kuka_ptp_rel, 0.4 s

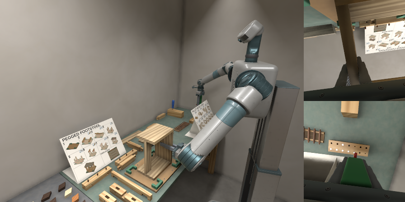R joints 81 93 -118 70 105 -55 -7, 313 -832 187, 1 0 -100, -35 -94 0, 42. L joints 41 26 -115 98 -65 -80 -61, 534 26 150, 94 -35 1, 35 94 0, 18. Torso joints 930. Base. Camera 305 1106 823, 27 -91 -31, -96 -28 1

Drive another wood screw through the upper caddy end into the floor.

R: PTP_REL {A1 -3.26, A2 -2.50, A3 -2.81, A4 -2.36, A5 4.82, A6 4.88, A7 -2.28}
R: GRIP(31.5)
L: GRIP(0.0)
